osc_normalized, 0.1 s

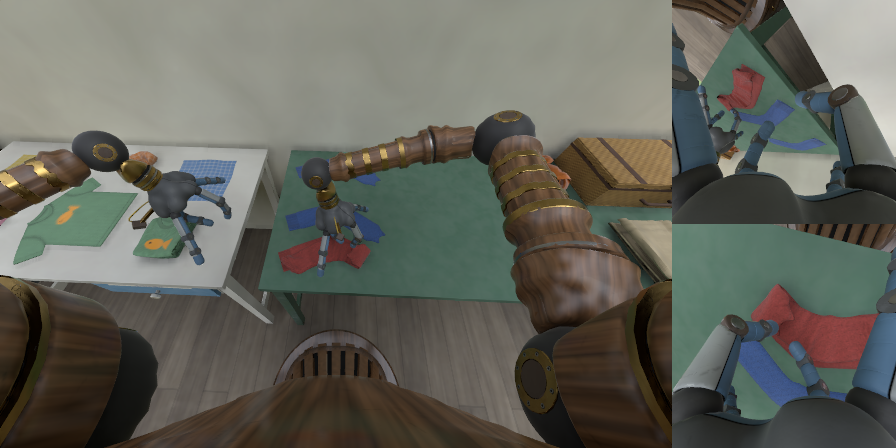R 484 -32 873, -19 -30 -93, 50 79 -36, 30, tips 0 -25 179, 146 0 157, 0 25 179, -146 0 157. L 497 367 988, 4 -43 -90, -8 90 -43, 51, tips 0 35 179, 146 0 157, 0 -35 179, -146 0 158. Base. Head 0 56. Camera 107 4 1547, 55 0 -83, 1 -100 0

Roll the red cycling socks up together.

[-0.014, -0.026, 0.020, 0.085, -0.059, 0.001, 0.70, 0.000, 0.000, 0.000, 0.000, 0.000, 0.000, 0.000, 0.000, 0.000, 0.000, 0.000, 0.000, 0.000, 0.000, 0.000, 0.000, 0.000, 0.000, 0.48, 0.000, 0.000, 0.000, 0.000, 0.000, 0.000, 0.000, 0.000, 0.000, 0.000, 0.000, 0.000, 0.000, 0.000, 0.000, 0.000, 0.000]
